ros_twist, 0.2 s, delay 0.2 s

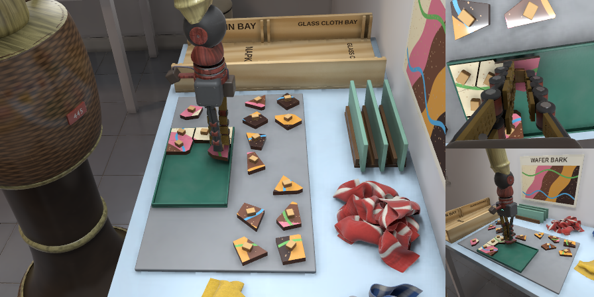R 508 99 62, 0 0 -100, 29 -96 0, 13. Camera 970 -655 768, -40 66 -64, 89 45 -9

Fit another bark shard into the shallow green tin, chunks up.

twist: {linear: {x: 0.004, y: 0.010, z: -0.021}, angular: {x: 0.00, y: 0.00, z: 0.00}}
gripper: {position: 0.011}
